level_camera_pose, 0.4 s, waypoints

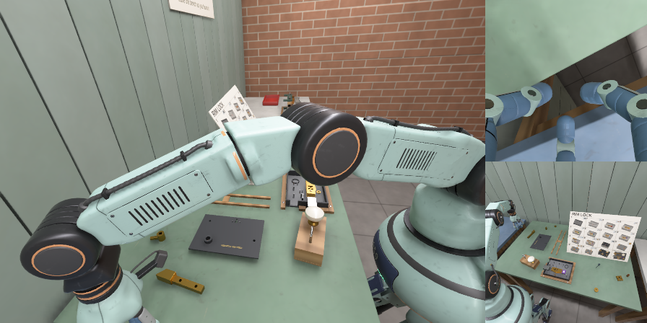R -227 456 190, 0 100 -1, 33 -1 -94, 30, tips 0 -23 147, 20 12 147, -20 11 147. Base. Camera 524, -3 49 87, 100 6 0
R443614298500600499533499406030t500500500i500500500m500500500 B500500500

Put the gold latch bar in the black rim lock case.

R443613307501600500489500401074t500478500i518511500m482512500
